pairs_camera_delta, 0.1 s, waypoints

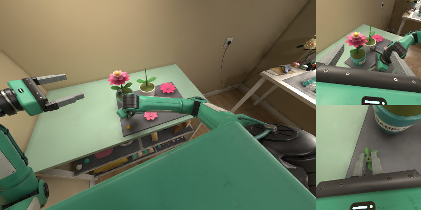R -198 50 654, -37 28 89, 66 -59 46, 14. L -305 -66 367, 59 -41 69, 75 59 -29, 110. Camera 1399, 0 -61 -79

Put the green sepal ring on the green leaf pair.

R: position x=+0 y=-18 z=-24 rotation rx=+0.0 ry=-0.5 rz=-0.7 grip=-3 | L: position x=+0 y=+0 z=+0 rotation rx=+0.1 ry=+0.0 rz=+0.0
